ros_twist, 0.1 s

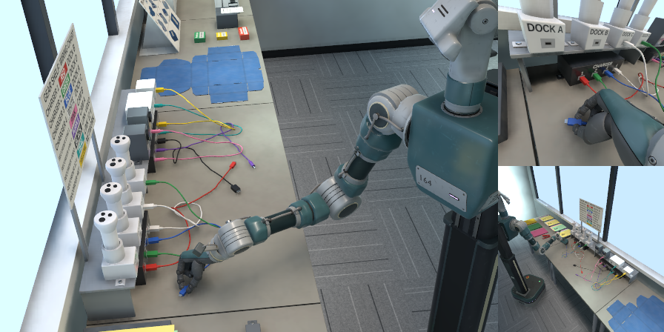R 534 -408 15, 41 7 -91, 18 -98 0, 0, tips 15 35 124, 20 58 126, 7 44 69, -10 41 61, -21 40 55. Base. Camera 995 636 1168, -45 -69 -57, -82 57 -5

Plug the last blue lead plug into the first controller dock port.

twist: {linear: {x: -0.001, y: -0.002, z: 0.013}, angular: {x: 0.00, y: 0.00, z: 0.00}}
gripper: {position: 0.001}
thumb: {thumb_x: 0.010, thumb_y: 0.003, thumb_z: 0.004}
index: {index_x: 0.000, index_y: 0.000, index_z: 0.000}
middle: {middle_x: 0.000, middle_y: 0.000, middle_z: -0.010}
ring: {ring_x: 0.001, ring_y: 0.005, ring_z: -0.014}
little: {little_x: -0.003, little_y: -0.001, little_z: -0.013}
cmd_vel: {linear: {x: 0.000, y: 0.000}, angular: {z: 0.00}}
